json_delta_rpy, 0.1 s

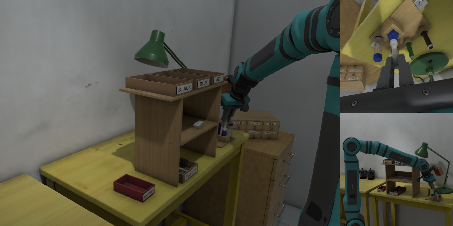R 700 -2 108, 43 12 -89, -26 97 0, 10. Camera -338 393 451, 95 -14 -29, -14 -99 4

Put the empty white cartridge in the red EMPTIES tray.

{"arm": {"position": {"x": -0.2, "y": -0.2, "z": 1.6}, "grip": 0.07}}
